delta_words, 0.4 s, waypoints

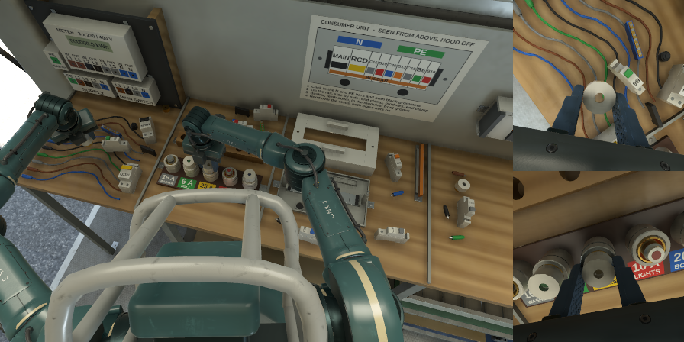R -153 872 536, 0 100 0, 95 0 -31, 34. L -505 788 578, -17 94 30, 86 0 51, 35. Base. Camera 943, -1 86 51, 100 1 0

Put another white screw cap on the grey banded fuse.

R up 1 cw 52 close 33 L right 0 tipaway 0 close 35 B500500500
